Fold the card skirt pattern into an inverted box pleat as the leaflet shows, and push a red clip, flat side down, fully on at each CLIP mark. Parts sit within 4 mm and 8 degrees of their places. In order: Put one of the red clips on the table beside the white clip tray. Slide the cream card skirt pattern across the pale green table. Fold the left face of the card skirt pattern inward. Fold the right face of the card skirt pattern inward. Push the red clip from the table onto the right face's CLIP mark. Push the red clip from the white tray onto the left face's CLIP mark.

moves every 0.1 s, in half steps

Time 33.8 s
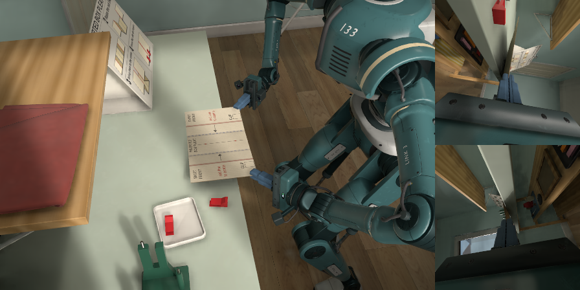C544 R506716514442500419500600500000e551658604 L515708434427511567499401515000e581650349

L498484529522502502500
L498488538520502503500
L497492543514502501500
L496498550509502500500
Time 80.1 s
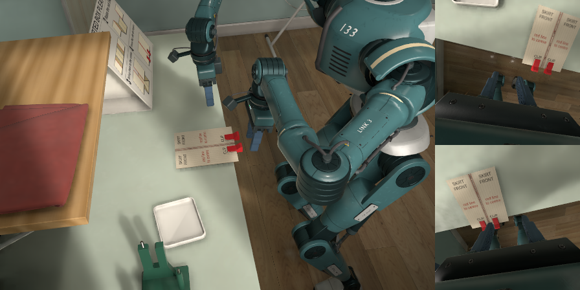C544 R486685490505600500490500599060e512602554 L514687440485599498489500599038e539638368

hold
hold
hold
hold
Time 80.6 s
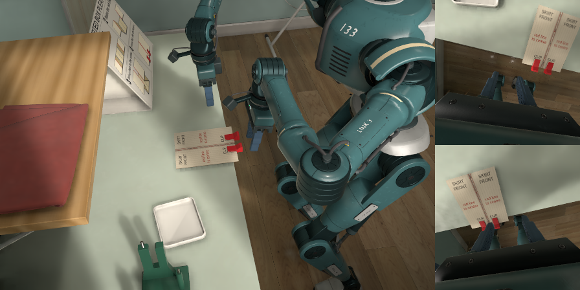C544 R486685490505600500490500599060e512603554 L514687440485599498489500599038e539638368

done
